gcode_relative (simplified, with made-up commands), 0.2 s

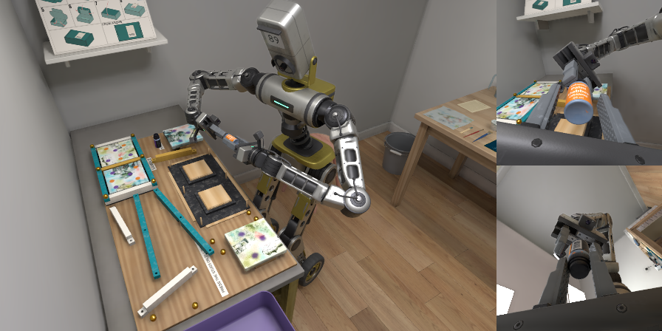R 331 -82 251, 1 100 0, -50 0 -87, 27. L 330 -45 252, 0 -100 0, -94 0 -33, 50. Base. Camera 957 727 944, -52 -57 -63, -73 68 -1

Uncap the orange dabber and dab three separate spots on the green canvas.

T1 G91 G1 X0.0 Y0.0 Z0.0 A0.0 B0.0 C0.0 S0.4
T2 G91 G1 X0.0 Y0.0 Z0.0 A0.0 B0.0 C0.0 S9.8
